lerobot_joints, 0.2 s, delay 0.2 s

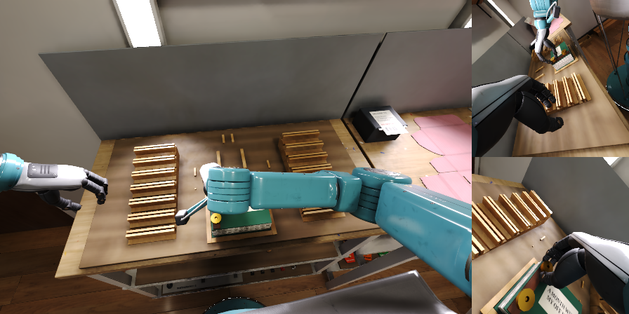R joints 50 19 -75 118 12 -98 74, 403 -14 889, 0 0 -100, 100 10 0, 21, tips 14 28 124, 25 64 126, 7 64 125. L joints 79 72 -88 111 107 -50 -47, 413 264 944, 0 0 -100, -26 96 0, 33, tips 15 -23 124, 24 -71 125, 7 -70 126. Torso joints 334. Base. Head -12 52. Camera 133 -15 1383, 60 -13 -79, -20 -98 0
{"right_j1.pos": 49.7, "right_j2.pos": 18.7, "right_j3.pos": -75.5, "right_j4.pos": 117.9, "right_j5.pos": 12.1, "right_j6.pos": -98.0, "right_j7.pos": 73.9, "right_grip.pos": 22, "right_thumb_x.pos": 14.4, "right_thumb_y.pos": 28.3, "right_thumb_z.pos": 124.0, "right_index_x.pos": 24.9, "right_index_y.pos": 64.2, "right_index_z.pos": 126.1, "right_middle_x.pos": 6.5, "right_middle_y.pos": 64.1, "right_middle_z.pos": 125.3, "left_j1.pos": 79.3, "left_j2.pos": 72.2, "left_j3.pos": -88.4, "left_j4.pos": 110.9, "left_j5.pos": 106.6, "left_j6.pos": -50.2, "left_j7.pos": -47.2, "left_grip.pos": 34, "left_thumb_x.pos": 15.2, "left_thumb_y.pos": -22.8, "left_thumb_z.pos": 124.2, "left_index_x.pos": 23.5, "left_index_y.pos": -70.8, "left_index_z.pos": 124.8, "left_middle_x.pos": 6.6, "left_middle_y.pos": -70.0, "left_middle_z.pos": 125.5, "t1.pos": 334.3, "forward.pos": 0.0, "left.pos": 0.0, "turn_left.pos": 0.0, "pan.pos": -11.8, "tilt.pos": 52.0}

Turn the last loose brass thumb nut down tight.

{"right_j1.pos": 59.0, "right_j2.pos": 31.6, "right_j3.pos": -78.8, "right_j4.pos": 116.5, "right_j5.pos": 38.8, "right_j6.pos": -63.6, "right_j7.pos": 32.8, "right_grip.pos": 27, "right_thumb_x.pos": 14.4, "right_thumb_y.pos": 26.3, "right_thumb_z.pos": 123.9, "right_index_x.pos": 24.9, "right_index_y.pos": 66.7, "right_index_z.pos": 126.1, "right_middle_x.pos": 6.5, "right_middle_y.pos": 67.7, "right_middle_z.pos": 125.0, "left_j1.pos": 79.2, "left_j2.pos": 72.2, "left_j3.pos": -88.4, "left_j4.pos": 110.8, "left_j5.pos": 106.7, "left_j6.pos": -50.2, "left_j7.pos": -47.2, "left_grip.pos": 34, "left_thumb_x.pos": 14.8, "left_thumb_y.pos": -22.3, "left_thumb_z.pos": 124.4, "left_index_x.pos": 23.5, "left_index_y.pos": -70.6, "left_index_z.pos": 124.8, "left_middle_x.pos": 6.6, "left_middle_y.pos": -70.0, "left_middle_z.pos": 125.6, "t1.pos": 334.5, "forward.pos": 0.0, "left.pos": 0.1, "turn_left.pos": 0.0, "pan.pos": -11.9, "tilt.pos": 51.9}
